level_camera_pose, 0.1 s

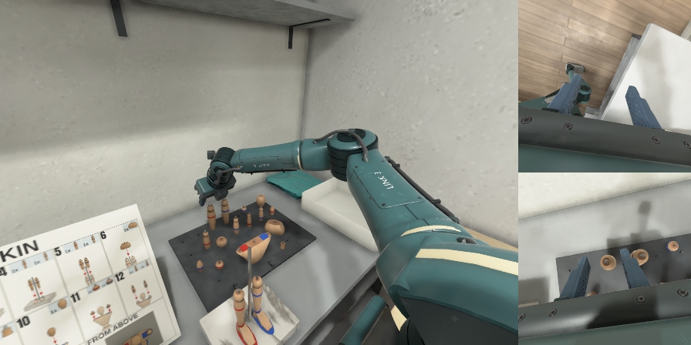R -163 388 592, -36 82 43, 76 0 65, 45. L -490 353 -304, -1 100 1, -72 -1 69, 66. Base. Head -40 26. Camera 523, 0 44 90, 100 0 0
R459597398464582543576500565045 L378588174499600501428499569066 B500500500 E500500

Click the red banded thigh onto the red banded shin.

R458603399464582543576500565045
